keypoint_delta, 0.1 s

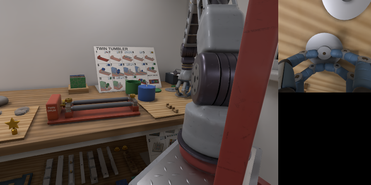R 269 278 900, 3 100 -3, 75 0 66, 26, tips 18 -21 131, 18 21 131, -18 6 130, -18 -6 130. Base. Camera 290, 1 28 96, 100 -3 0

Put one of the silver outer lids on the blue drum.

R500500500512500511488500489t500510496i500485494m500490493r500511493
